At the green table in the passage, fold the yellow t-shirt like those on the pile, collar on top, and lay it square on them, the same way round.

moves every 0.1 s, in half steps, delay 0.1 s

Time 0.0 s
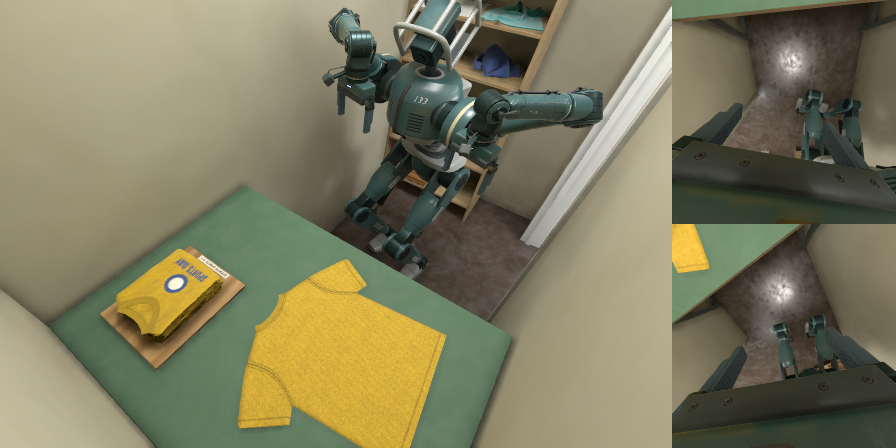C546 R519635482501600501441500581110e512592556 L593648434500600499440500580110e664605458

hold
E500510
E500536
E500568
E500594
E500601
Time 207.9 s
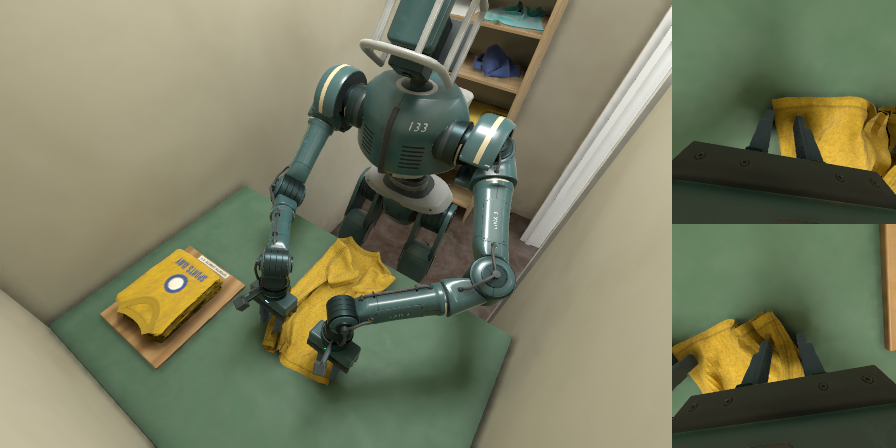C546 R468704354488598484419500559035e472665437 L503709327488598484420500560028e582643349

L500500500
hold
R497504500 L502502499500498500500
R495508496 L500506497
R495510496 L500506497
R496508495 L500506500
L500504500
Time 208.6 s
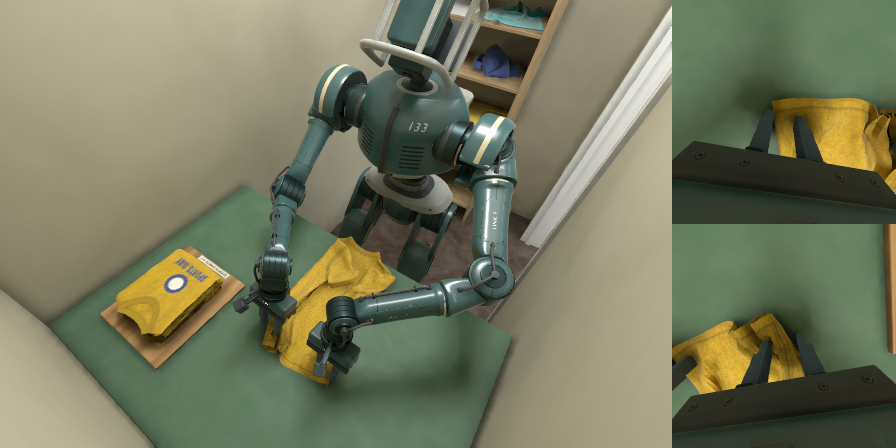C546 R467705354488598484419500559035e473664437 L503710327488598483419500559028e582643350

hold
hold
R500500500500500500491
hold
hold
R500502500500500500491
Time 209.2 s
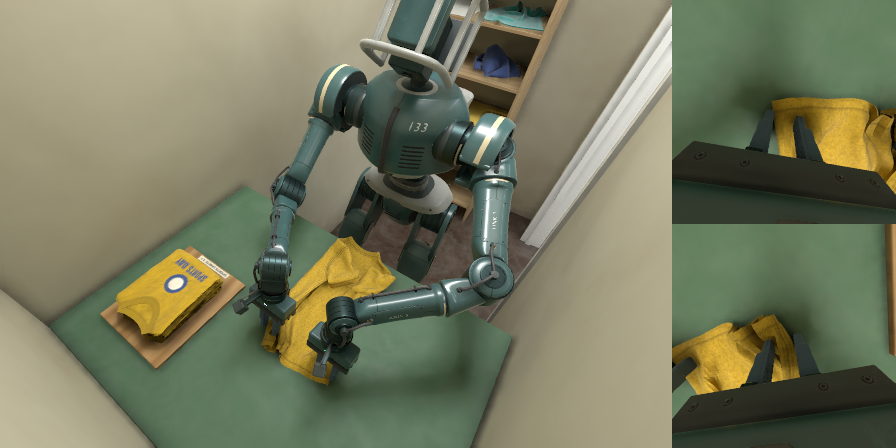C546 R467706353488598484419500559026e473664436 L503710327488598483419500559028e582643350

hold
R500500500500500500492
hold
R500500500500500500496
hold
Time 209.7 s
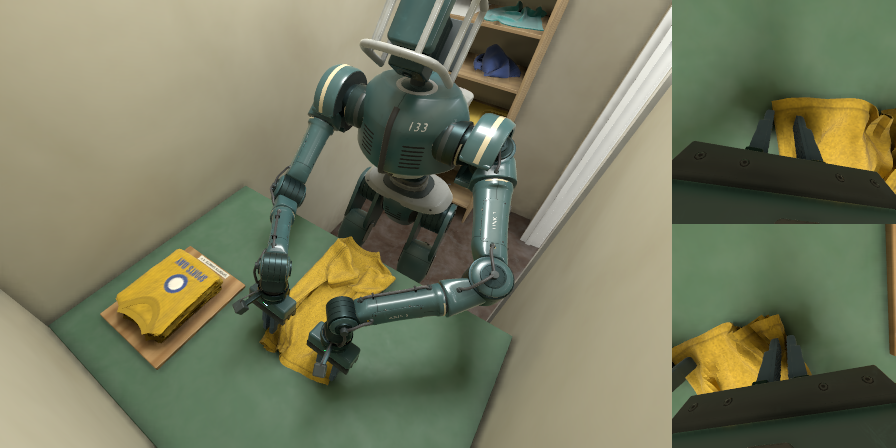C546 R467706353488598484419500559010e473664437 L503710327488598483419500559028e582643350

R500500500500500500497
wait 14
L499504498
hold
hold
hold
hold
hold
hold
hold
hold
hold
L500504500500500500491
hold
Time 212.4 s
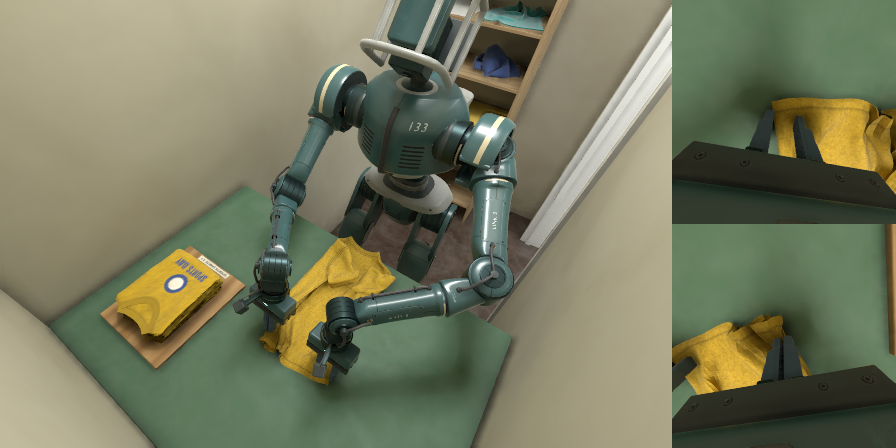C546 R467706354488598484419500559003e473664437 L503710327488598484419500559028e582643350

hold
L502504499500500500492
hold
L503506498499498498495
hold
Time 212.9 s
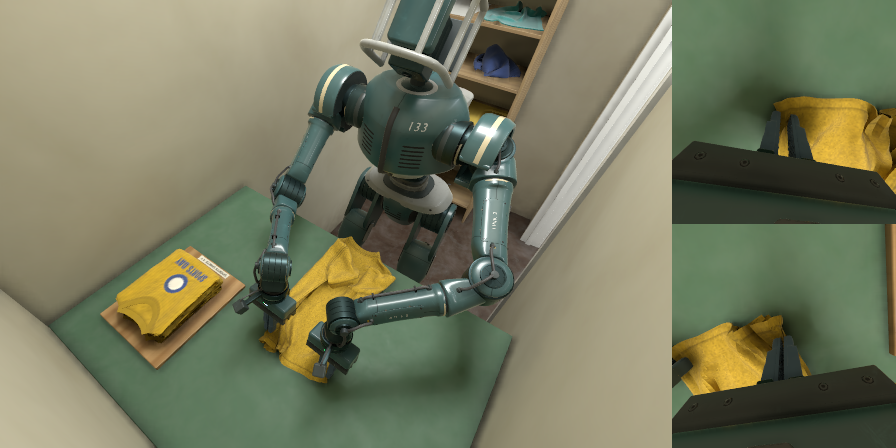C546 R467706354488598484419500559003e473664437 L502710327487598484420499559012e582643350

L502506499500500500497
hold
L502504499
L502504499499500498500
L502504499499500498497
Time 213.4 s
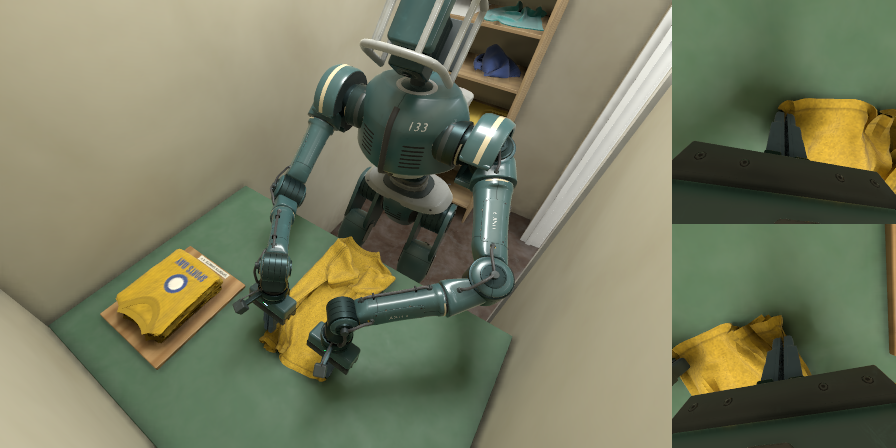C546 R467706354488598484419500559003e473664437 L503710327487598484419499559002e582643350

hold
hold
L502506499
hold
L502504499
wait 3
R495492504498500497500 L502504499500500500500
R489484508496500495500
R485482513495500494500 L503504498501500502500
R486480515495500494500
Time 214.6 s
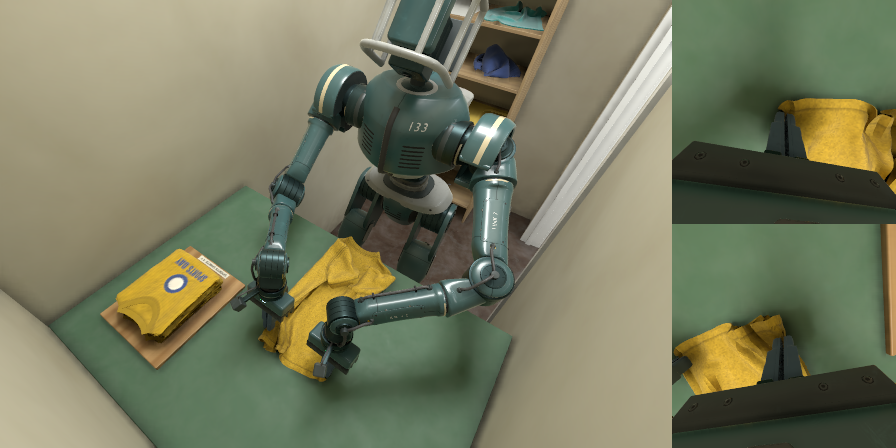C546 R466704354489598482419502559003e471665438 L503710327487598483419499559002e582643350

R483480517495500494500 L505502496
R481482519494500492500 L504502495501500502500
R480488520493500490500 L504500495
R478492521493500490500 L503500498501500502500
R475494521494500492500 L502500499
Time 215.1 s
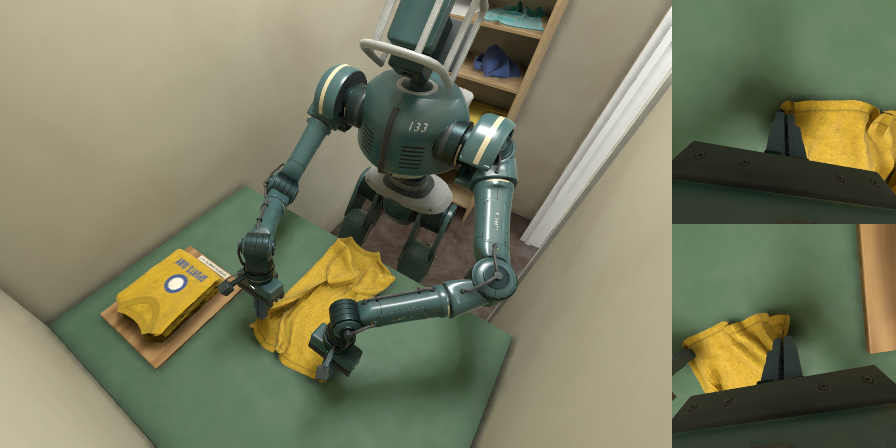C546 R461699359496597476420511559003e467667444 L503710326485598485419497559002e584644349

R475496521494500492500 L502498499501500502500
R480496520493500490500 L503498498
R480498520494500492500 L503498498501500502500
R480498517495500494500
R483498515495500494500 L499500498501502502500
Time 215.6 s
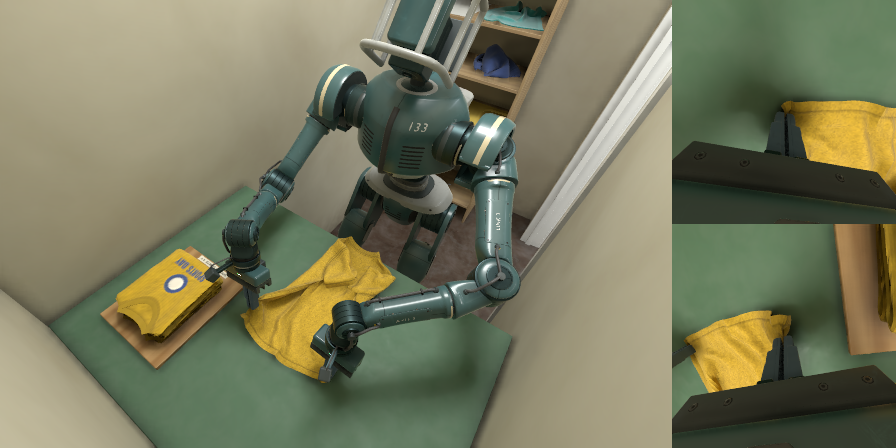C546 R455698365504595471421521558003e463670451 L504710326484598485419496559002e585643349

R489500508 L499500498
hold
R500500500
hold
hold
hold
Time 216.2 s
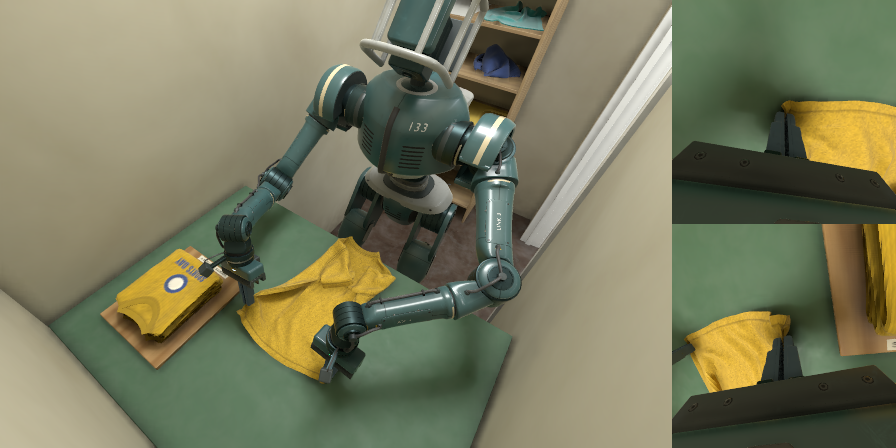C546 R453698367507595469422525557003e461671454 L504710325483598486420495559002e585644349

hold
hold
hold
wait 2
R505500494504500505500
R512502489509500508500
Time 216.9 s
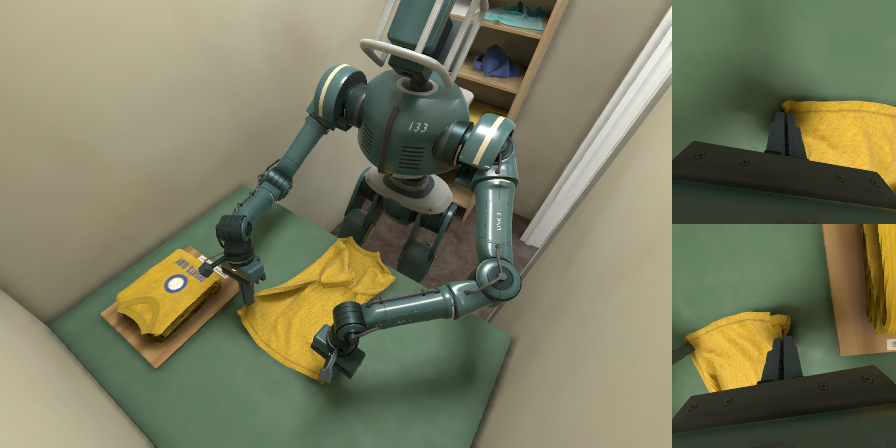C546 R453698367506595469422524557003e461671454 L504710325483598486420495559002e585644349

R517502485511500512500
R518504484511502514500
R519504481513502518500
R520506480514500519500
R521506482514500519500
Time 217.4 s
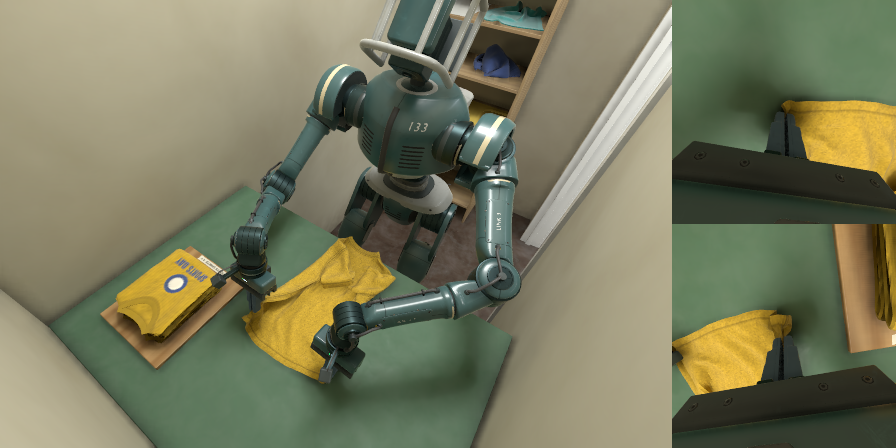C546 R457699362493598480420507560003e464668446 L504710325483598486420495559002e585644349

R521508482513500518500
R520512480513500518500
R520516480514500519500
R521520482513500518500
R518520484512500516500
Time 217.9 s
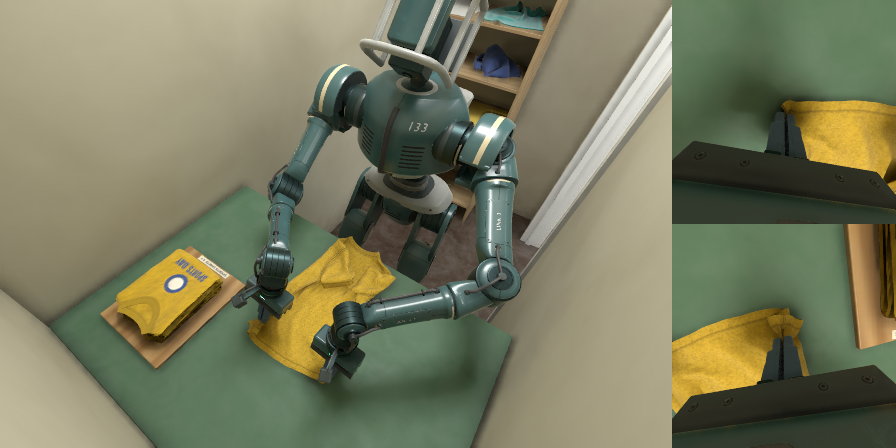C546 R463702357476597493421484559003e471662436 L504710325484598486420495559002e585644349

R516520488511500514500
R513518488508500511500
R507512492505500506500
hold
hold
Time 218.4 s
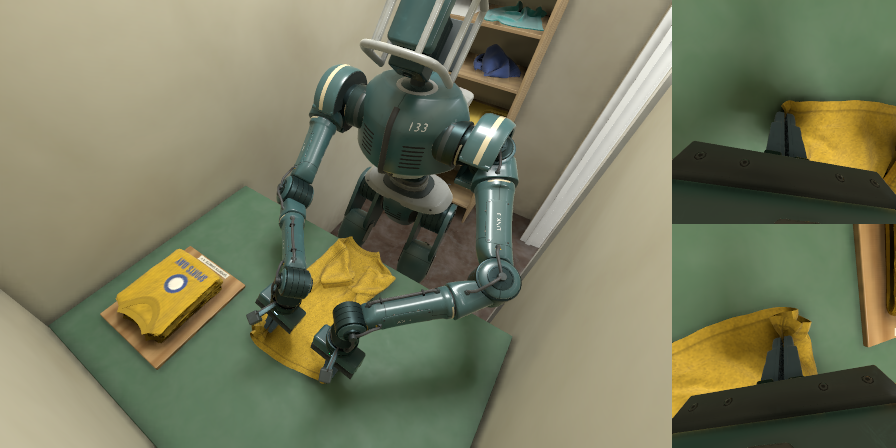C546 R467707354466594500423472557003e478659429 L504710325483598486420495559002e585644349

hold
R500500497500494500500
R502500493500488500500
R503502490500484500500
R503502490498482501500
R502502489498480501500
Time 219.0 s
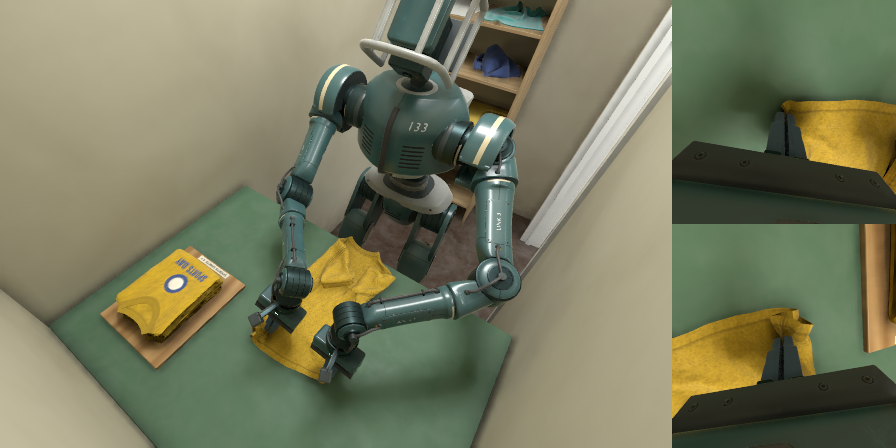C546 R467707353466594497419472551003e478659429 L504710325483598486420495559002e585644349

R500502490500480500500
R501502492500484500500
R501502494500488500500
R499502496500492500500
R500500497
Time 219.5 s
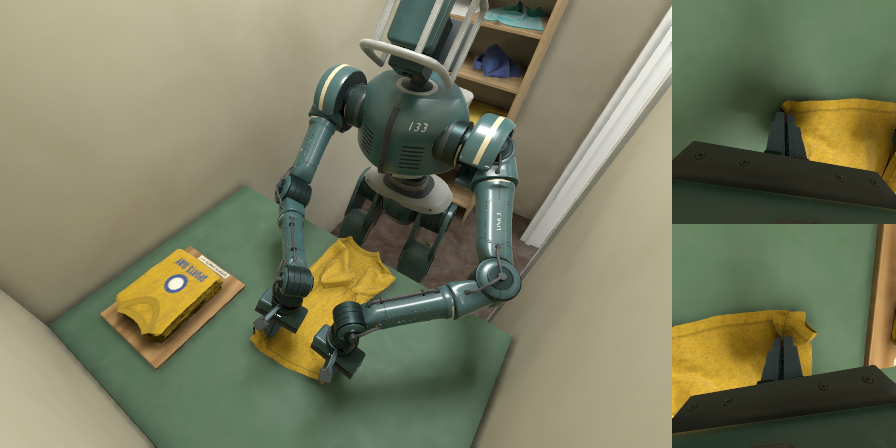C546 R467707351467594491412472538003e477659430 L504710325483598486420495559002e585644349

hold
hold
hold
R500500500500500500519
hold
hold
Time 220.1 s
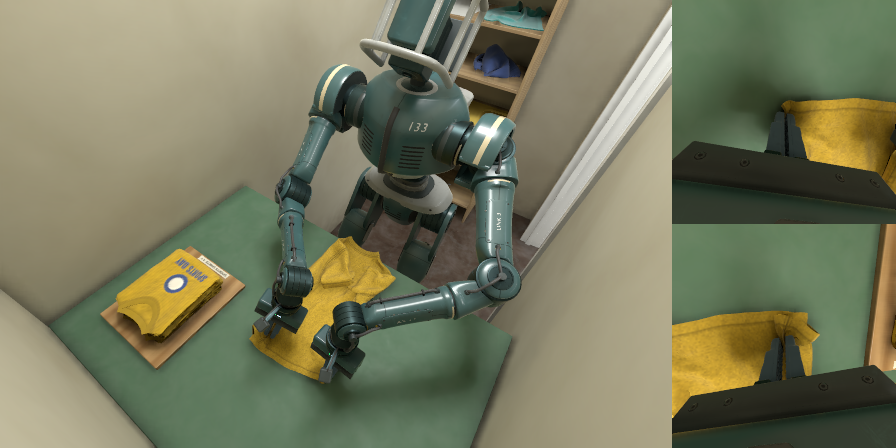C546 R467707351467594491411472537011e477659430 L504710325483598486420495559002e585644349

hold
hold
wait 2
R502492496499502496500
R505484494497504492500
R508478494497504492500
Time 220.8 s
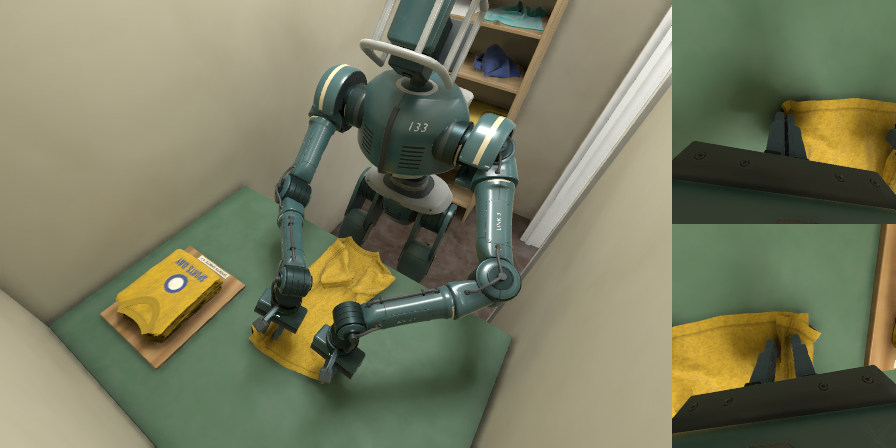C546 R468706350469595491411474538022e477659430 L504710325483598486420495559002e585644349

R508476497496506491500
R507474500496508491500
R506472505496508491500
R508470511494508489500
R509470516494510489500e483504510
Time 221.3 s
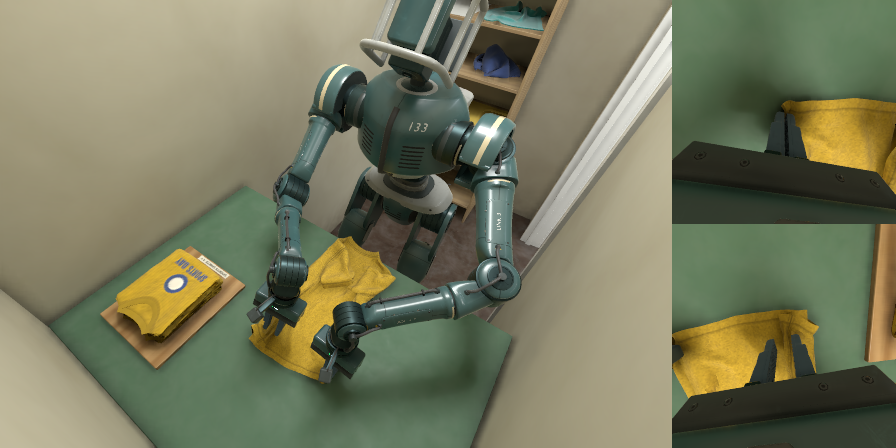C546 R470699350476596488412484544022e476658430 L504710325483598486420495559002e585644349

R512472516496510491500
R512474516496510491500
R514478519497510490500
R515482521498510491500
R517486520498510491500
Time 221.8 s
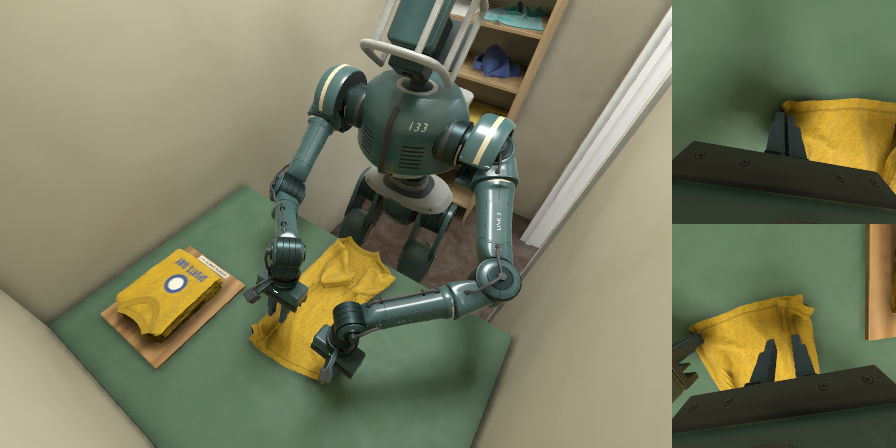C546 R473691355484598486415494553022e473660433 L504710325483598486420495559002e585644349

R517488520498510491500
R516490518500508493500
R515492517499506496500
R510496510
R502500503500502497500
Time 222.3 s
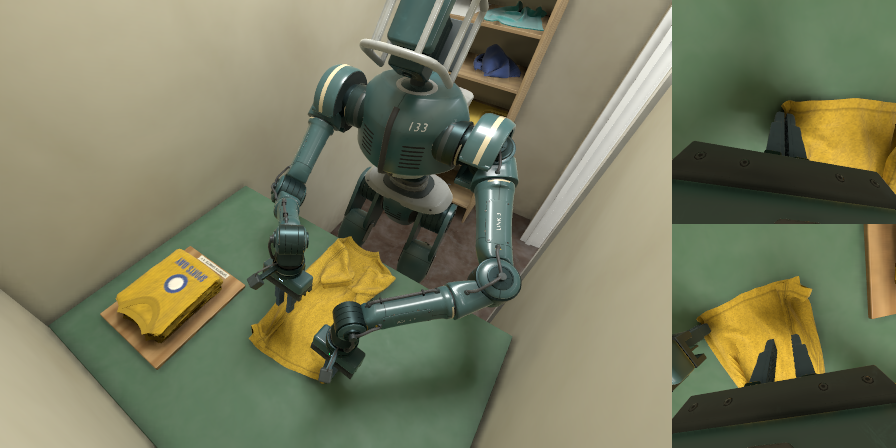C546 R477689360489598486419500559022e473664436 L504710325483598486420495559002e585644349

hold
R500500500500500500500
hold
hold
R516500511502500499507
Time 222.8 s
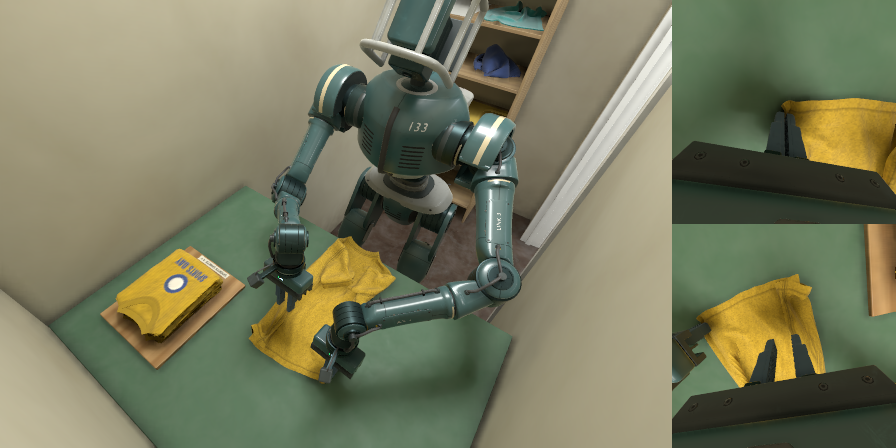C546 R477689360490598486420500560022e473664436 L504710325483598486420495559002e585644349

R532500523503500498500
R541500529503500498500
R544502532503500498500e508516511
R549502536503500498500e487504512
R551502539505500496500e468492511
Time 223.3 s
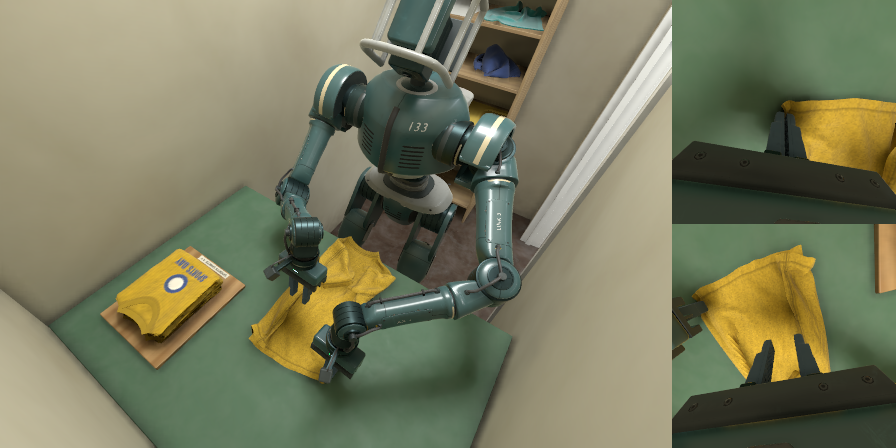C546 R487689367492599488420500559029e475668438 L504710325483598486420495559002e585643349

R554502540506500495500e468486507
R555502541506500495500e474486505
R559502543505500496500e480488503
R560502545505500496500e487490500
R562504544506500495500e496494498
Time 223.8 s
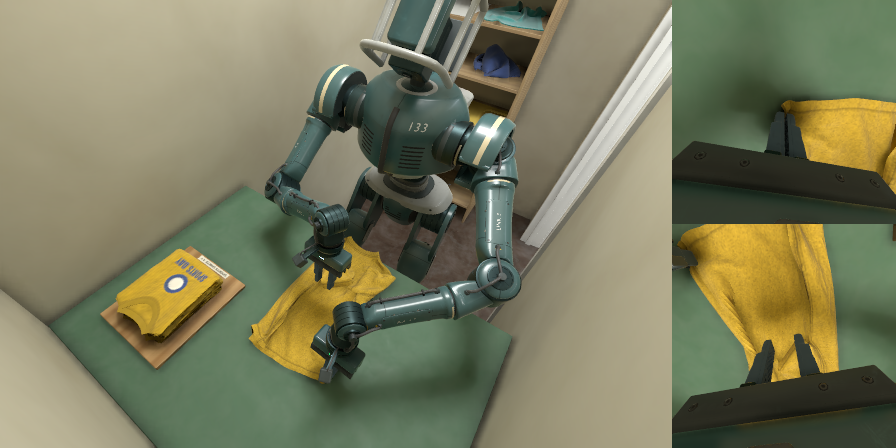C546 R502689379494600492420500559029e468665440 L504710325483598486420495559002e585644349

R561506542506500495500e500496497
R559510539e499494496
R557516537503500498500e497490492
R556520536505500496500e496486491
R554522532504500495500e496484488
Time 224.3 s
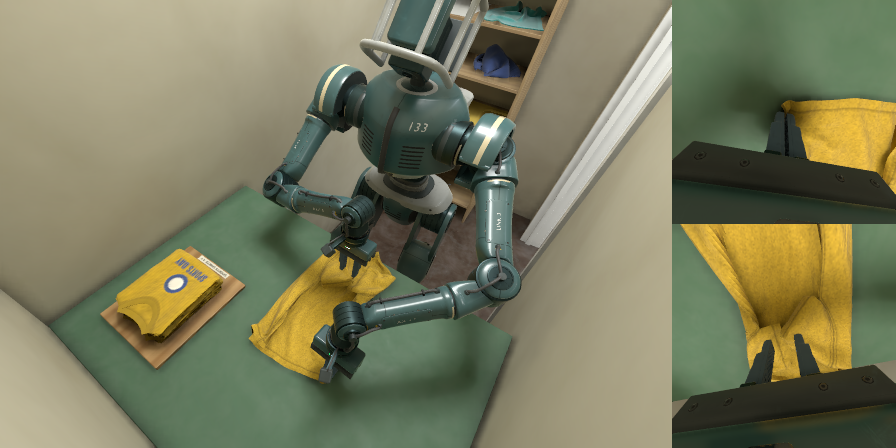C546 R519692390497600497420499559029e467663439 L504710325483598486420495559002e585644349

R550522530502500496500e500486487
R546522528503500498500e506490488
R542520524503500498500e508488487
R534518519503500498500e503488488
R518510511e501492492
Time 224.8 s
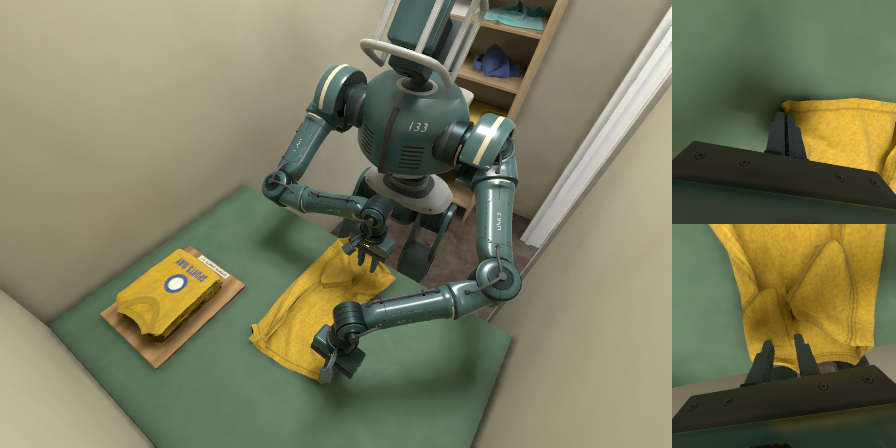C546 R531698398499600500420500560029e468659436 L504710325483598486420495559002e585643349

hold
hold
R500500500
R500502500
R500508500e496496501
R500516500e493492500
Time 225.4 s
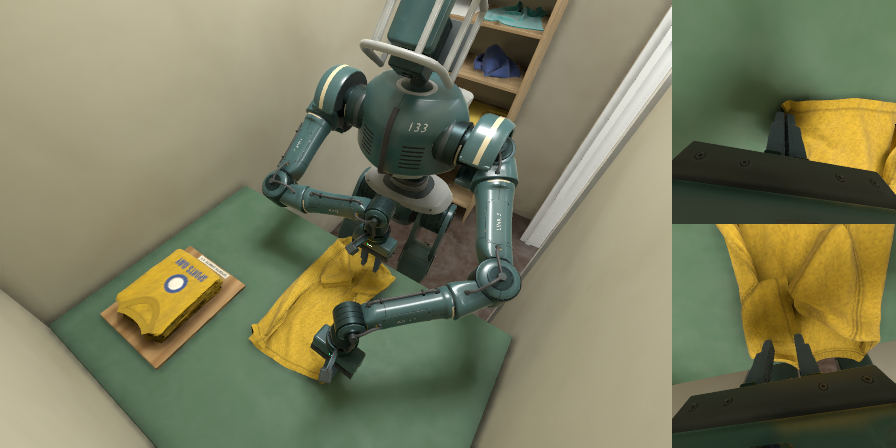C546 R533699399500600500420500559029e468659434 L504710325483598486420495559002e585644349

R500522500e490490500
R498528501e491496502
R498528501
R498528501499498498500
R498526501
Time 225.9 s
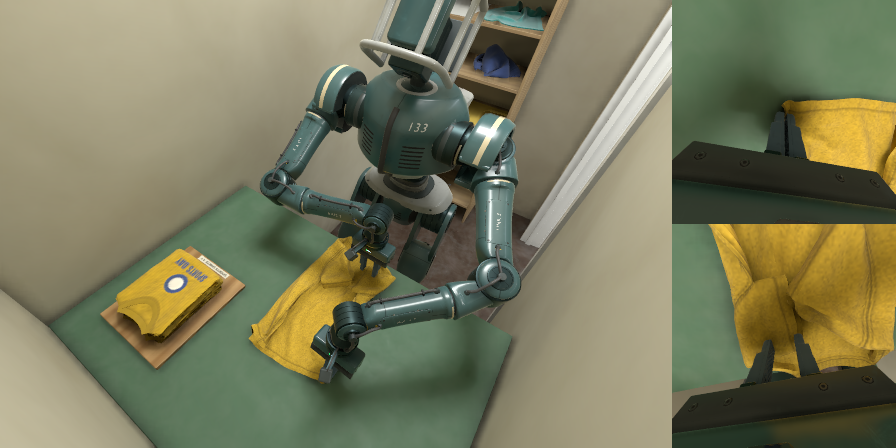C546 R533706399500600500420500559029e467657435 L504710325483598486420495559002e585644349

R498520501
hold
hold
hold
R500502500
hold
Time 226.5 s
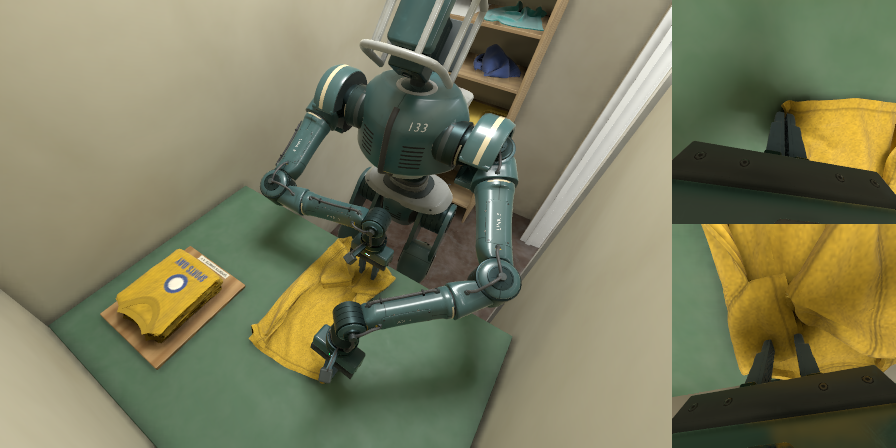C546 R532709399500600500419500559029e466659436 L504710325483598486420495559002e585644349

R501504502
hold
R500504500
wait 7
R500502500500500500491
hold
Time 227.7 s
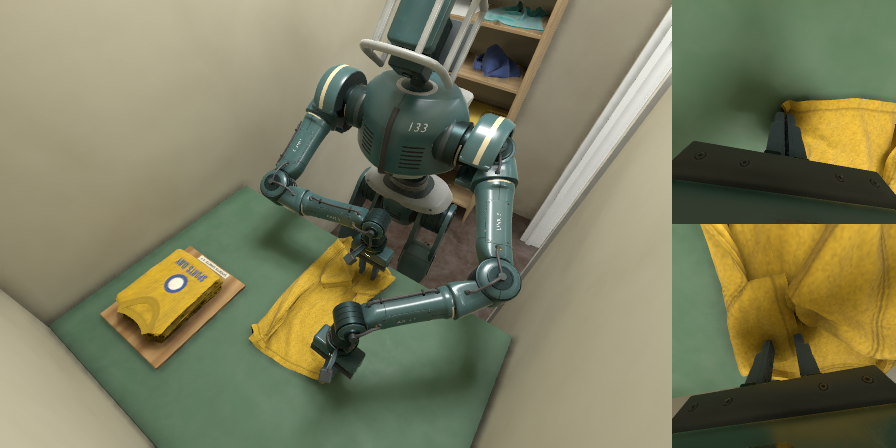C546 R533710399500600500419501559029e467659436 L504710325483598486420495559002e585644349

R500504500
R500504500500500500492
R500502500
R500502500502500499494
hold
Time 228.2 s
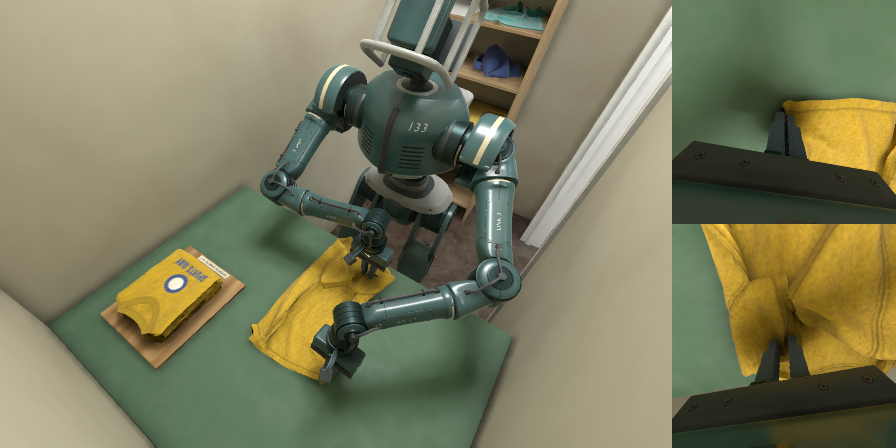C546 R533710399500600499419501559013e467659436 L504710325483598486420495559002e585644349

R498502501500500500497
hold
R500504500
hold
R500502500501500502497
hold
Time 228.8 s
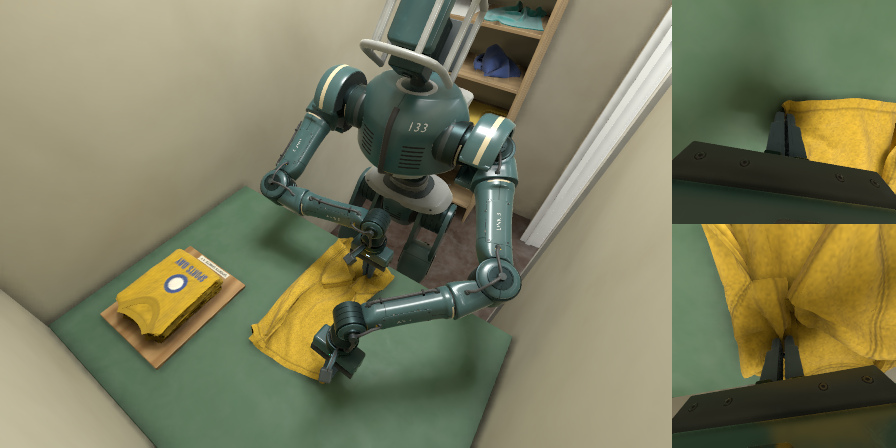C546 R533710399501600500419501559005e467660436 L504710325483598486420495559002e585644349

hold
hold
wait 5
R497498500499500498500 L500494503
R496492501 L496488505
R493486500499502498500 L495484506501500502500
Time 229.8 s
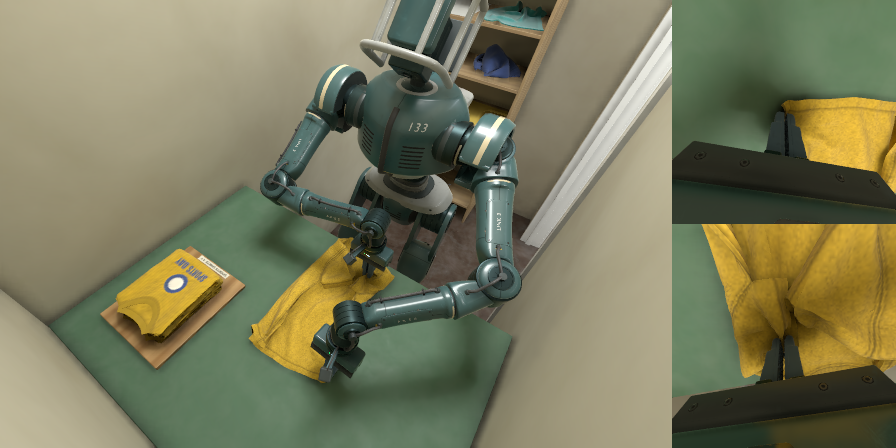C546 R532709399501600500419501559004e466659436 L504709326483598486420495559002e585643349

R492482499499502498500 L493482508
R493480498499500498500 L493482508
R494480499499500498500 L492482509503500500500
R493484500 L493484508
R494486499499500498500 L495486506
